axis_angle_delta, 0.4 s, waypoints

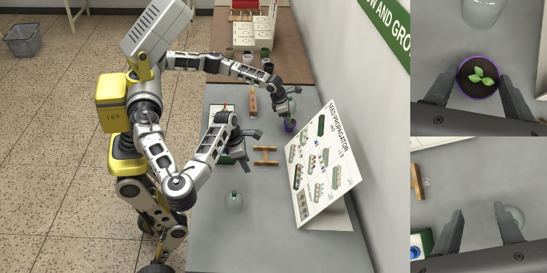R 387 -281 173, 37 -5 -93, -14 -99 0, 42. L 665 66 63, 42 -12 -90, -27 -96 0, 57. Base. Camera 151 -1131 1065, 8 75 -66, 99 -12 -2

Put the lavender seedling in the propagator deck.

right position: 0.0 0.0 0.0
left position: -13.0 -3.5 4.6; rotation: 0.02 -0.01 -1.00 8.4; gripper: 5.4
base: 0.0 0.0 0.0
